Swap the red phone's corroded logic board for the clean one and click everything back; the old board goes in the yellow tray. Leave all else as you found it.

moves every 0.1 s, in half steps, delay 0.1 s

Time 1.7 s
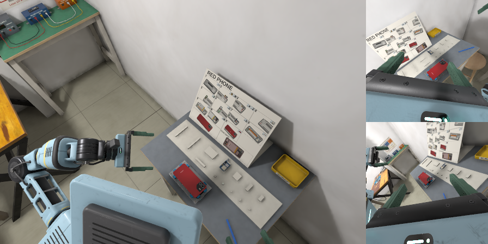C556 R522693271471533590593532518110e550734174 L449678340588544515495541409110e328680331

hold
B500501500
B500504499
B501509498
B502513498
B502517497
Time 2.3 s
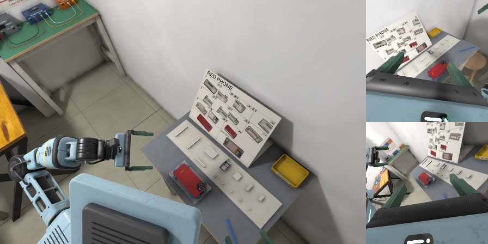C556 R521693271472533590593532518110e548734175 L448678341588544515495541409110e327680332

B502521496
B503524495
B503527495
B503530495
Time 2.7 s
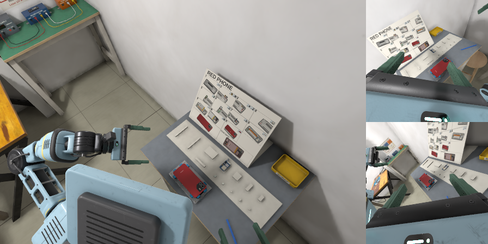C556 R516693277473533590593532517110e542734180 L444678348589544514494541409110e323680340

B504533494
B504535494
B504536494
B504537493
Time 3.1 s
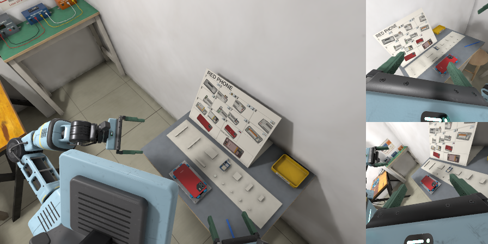C556 R508693286474533591594532515110e533734189 L437678358589544513493541409110e316680353

B505538493
B505538493
B504538493
B504537493
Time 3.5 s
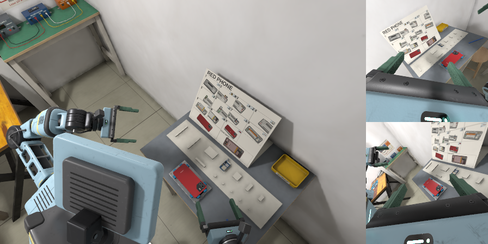C556 R499693298476533591594532513110e522734199 L430678371589544511491541409110e309680367

B504535494
B504533494
B504531494
B503528495
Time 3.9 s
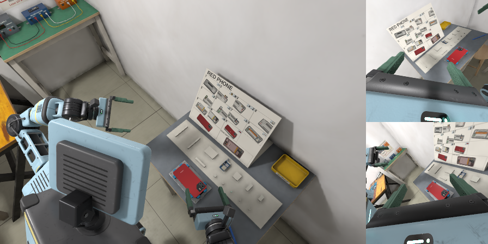C556 R491693308478533592594532511110e512734209 L423678383589544509489541409110e302680382

B503525496
B502522496
B502518496
B502514497
